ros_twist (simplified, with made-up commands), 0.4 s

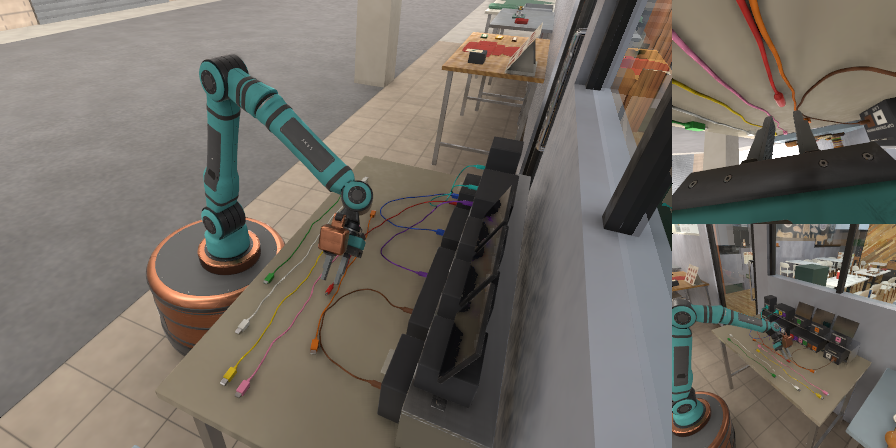R 607 -443 44, -16 -71 -68, 98 -21 0, 27. Camera 773 -1183 783, -17 79 -60, 98 22 1

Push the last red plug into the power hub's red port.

twist: {linear: {x: -0.001, y: -0.001, z: -0.035}, angular: {x: 0.00, y: 0.00, z: 0.00}}
gripper: {position: 0.027}
